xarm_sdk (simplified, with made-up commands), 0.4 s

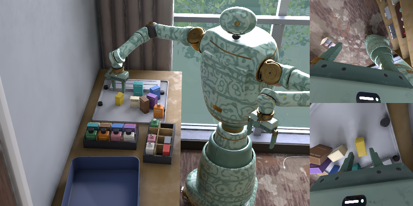R 411 -509 101, 0 0 -100, 45 -90 0, 47. L 284 357 217, 0 0 -100, 0 -100 0, 110. Base. Camera 1517 1092 1352, -53 -62 -57, -76 65 0
right.set_servo_cartesian([411.0, -509.1, 100.5, 179.8, 0.0, 26.5])
right.set_gripper_position(364)
left.set_servo_cartesian([284.0, 357.5, 216.9, 180.0, 0.0, 0.1])
left.set_gripper_position(850)
base.move(0.0, 0.0, 0.0)

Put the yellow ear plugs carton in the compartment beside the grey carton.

right.set_servo_cartesian([411.6, -507.9, 66.3, 179.9, 0.0, 26.0])
left.set_servo_cartesian([284.2, 357.6, 216.8, 180.0, 0.0, 0.0])
